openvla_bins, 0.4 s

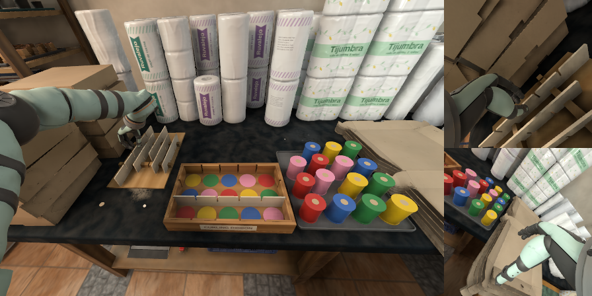R 495 137 174, 5 76 65, 24 -64 73, 81, tips 13 -10 103, 18 89 104, 3 90 105. L -334 -10 641, 5 76 65, 100 -1 -7, 12, tips 12 -28 104, 18 -52 105, 4 -52 106. Base. Head 14 29. Camera 450, -5 -76 -65

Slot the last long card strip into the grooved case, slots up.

128 128 128 128 128 128 255 128 128 128 128 128 128 128 128 128 129 135 135 128 128 128 36 128 128 128 128 128 128 128 128 128 128 128 128 128 128
